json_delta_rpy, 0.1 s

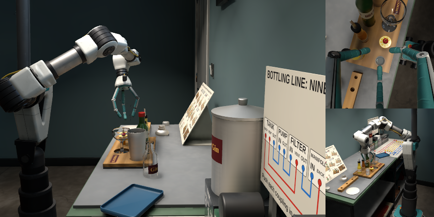R 407 172 159, 11 -40 -91, -96 21 -21, 57, tips 0 -35 199, 30 17 199, -30 17 200. Base. Camera 615 -1276 481, -2 98 -19, 100 2 -2

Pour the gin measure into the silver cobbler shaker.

{"arm": {"position": {"x": -0.3, "y": 1.3, "z": -11.6}, "grip": 0.33}}
